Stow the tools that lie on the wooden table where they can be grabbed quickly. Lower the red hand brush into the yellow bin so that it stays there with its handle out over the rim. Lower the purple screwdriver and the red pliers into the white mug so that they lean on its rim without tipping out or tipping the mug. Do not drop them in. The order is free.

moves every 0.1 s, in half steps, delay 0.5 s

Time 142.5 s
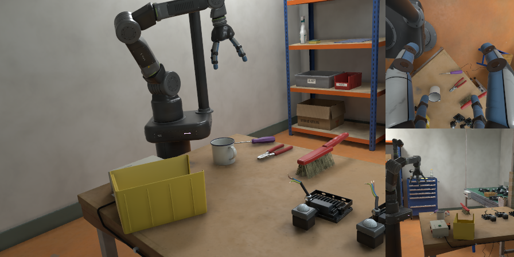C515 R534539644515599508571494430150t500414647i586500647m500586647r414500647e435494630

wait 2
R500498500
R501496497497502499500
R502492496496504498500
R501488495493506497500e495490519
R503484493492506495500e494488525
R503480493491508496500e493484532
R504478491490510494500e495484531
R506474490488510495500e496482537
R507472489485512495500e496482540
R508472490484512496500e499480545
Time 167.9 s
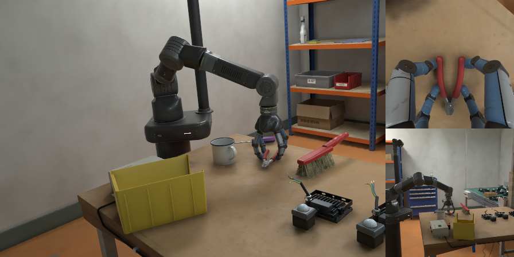C515 R559618567500600500540500408070t500457646i546501646m501542646r459499646e481522602

R462426499498550462500
R462434499502550460500e403448544
R460438498506550459500e394468537
R460444498511546456500i477497494m497477493r522504493e386494523
R460446498516544456500e379512516
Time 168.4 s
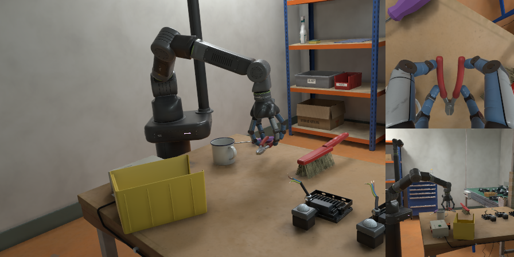C515 R557602567514599497522494403070t500457646i546501646m501542646r459499646e468509608

R460450498519540454500e374534507
R462450499524536453500e373556501
R461450497527532451500e373576498
R461450497530530452500i477496494r522505493e379592500
R457450495532528453500e386600505
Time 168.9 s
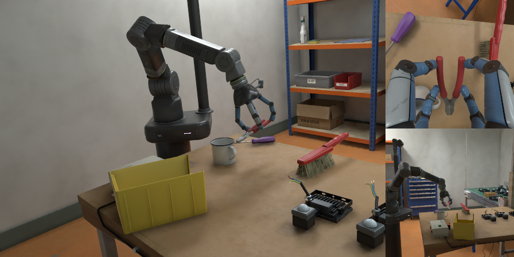C515 R549587566543590489481497402070t500457646i546501646m501542646r459499646e443502616

R456448496534526452500e397608510
R456450496533522457500e411604515
R457456498529518462500e428600515
R468476498521512473500e452578512
R478496499517508481500e468556509
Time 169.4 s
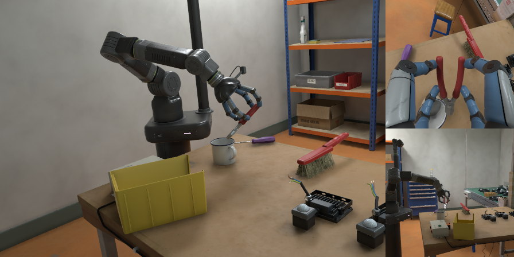C515 R541576566567573490460524412070t500457646i546501646m501542646r459499646e420514617

hold
R497506499
R500502500i477495494m496476493r522506493
hold
hold
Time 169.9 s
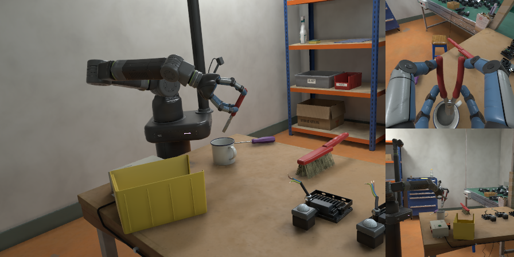C515 R532565565587549491460558429070t500457646i546501646m501542646r459500646e400539620

R496520500
R490542499
R484564500
R482572501500498500500
R482576501e488542503
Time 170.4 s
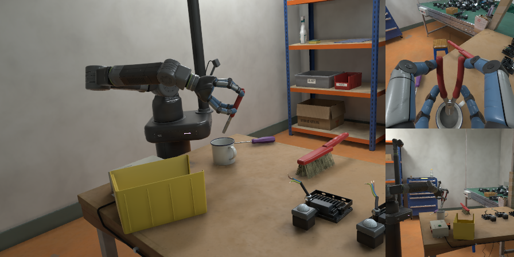C515 R531566565588547492461561431070t500457646i546501646m501543646r459500646e399540620

R482574501503498501500e490540503
R484560500e491530505
R487546501e493524504
R491532501e495516503
R494524501e497510502
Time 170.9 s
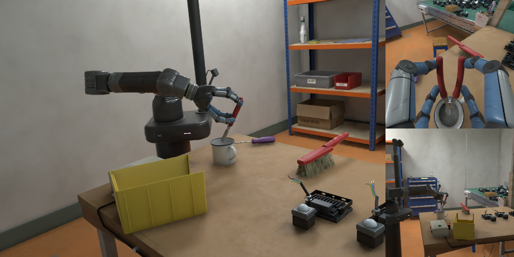C515 R528578565588547493461561431070t500457646i546501646m501543646r459500646e397548621

Re498506501
R498506501
R500500500i477494495m495476493r522507494
hold
hold
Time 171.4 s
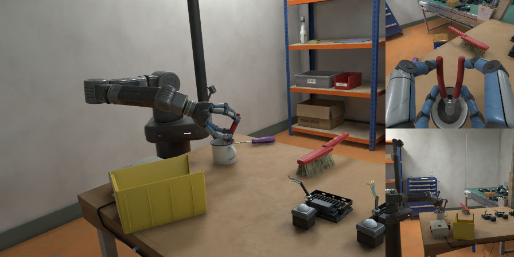C515 R525590565588547494462562432070t500457646i546501646m501543646r459500646e395554622

R500500500t500508498i488497498m497487497r512503497
Rt500499500i500500499m500499500r500499500
Ri501500500m500501500r499500500
R498498501t500498500i501500500m500501500r499500500
R489488502t500498500i502499500m500501500r499501500
R479478503t500497500i502499500m500502500r498501500
